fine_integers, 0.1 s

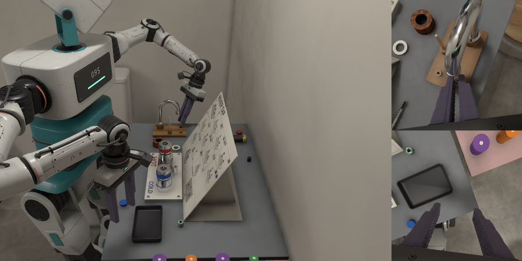R 351 -260 149, 0 0 -100, -19 -98 0, 61. L 294 412 52, -25 -30 -92, -76 65 -1, 8. Base. Camera 723 -858 840, -23 81 -53, 96 29 3
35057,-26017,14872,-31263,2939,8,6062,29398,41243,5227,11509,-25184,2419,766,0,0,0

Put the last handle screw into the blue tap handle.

35044,-26028,14875,-31262,2939,4,6062,30319,42070,9342,11548,-25117,2412,522,11,0,2
